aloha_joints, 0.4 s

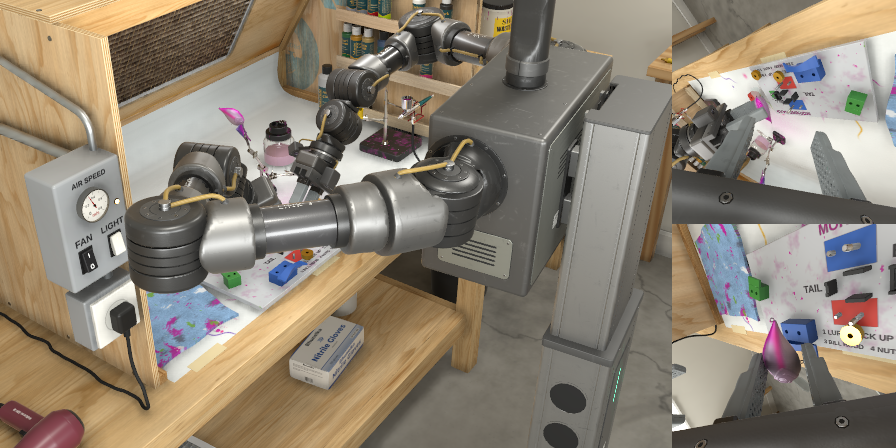R joints 84 31 -101 113 -34 -5 -9, 480 -2 117, 8 70 -71, -7 -70 -71, 35. L joints 96 54 -99 127 -41 5 -56, 456 148 198, 13 -68 -73, 68 59 -43, 56. Torso joints 721. Base. Camera -316 1232 1025, 42 -73 -53, -87 -49 -1
[1.678, 0.949, -1.730, 2.223, -0.721, 0.082, -0.970, 0.51, 1.471, 0.534, -1.758, 1.968, -0.594, -0.095, -0.151, 0.31, 0.721, 0.000, 0.000, 0.000]

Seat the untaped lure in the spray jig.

[1.610, 0.682, -1.785, 1.988, -0.639, 0.167, -1.669, 0.73, 1.467, 0.533, -1.759, 1.966, -0.593, -0.097, -0.155, 0.29, 0.723, 0.000, 0.000, 0.000]
